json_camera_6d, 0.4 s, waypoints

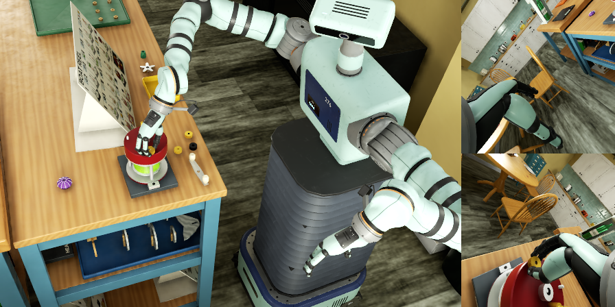R -215 -11 1411, -7 68 73, -66 52 -55, 16, tips 11 26 104, 20 54 105, 6 56 105. L 206 229 1099, -7 68 73, 92 -24 32, 81, tips 13 10 103, 18 -89 104, 3 -90 105. Base. Camera 1188, 8 -68 -73
{"right": {"position": [-0.215, -0.011, 1.411], "rotation": [0.753, 0.513, -0.413, -0.655, 0.521, -0.547], "gripper": 0.016, "thumb": [0.011, 0.026, 0.104], "index": [0.020, 0.054, 0.105], "middle": [0.006, 0.056, 0.105]}, "left": {"position": [0.206, 0.229, 1.099], "rotation": [-0.393, -0.692, 0.606, 0.917, -0.241, 0.319], "gripper": 0.081, "thumb": [0.013, 0.010, 0.103], "index": [0.018, -0.089, 0.104], "middle": [0.003, -0.090, 0.105]}, "base": [0.000, 0.000, 0.000]}

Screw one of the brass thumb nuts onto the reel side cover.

{"right": {"position": [-0.216, -0.010, 1.410], "rotation": [-0.106, 0.718, -0.688, -0.992, -0.127, 0.020], "gripper": 0.003, "thumb": [0.015, 0.031, 0.103], "index": [0.019, 0.052, 0.104], "middle": [0.005, 0.052, 0.104]}, "left": {"position": [0.206, 0.230, 1.098], "rotation": [-0.393, -0.691, 0.606, 0.917, -0.241, 0.319], "gripper": 0.081, "thumb": [0.013, 0.010, 0.103], "index": [0.018, -0.089, 0.104], "middle": [0.003, -0.090, 0.105]}, "base": [0.000, 0.000, 0.000]}
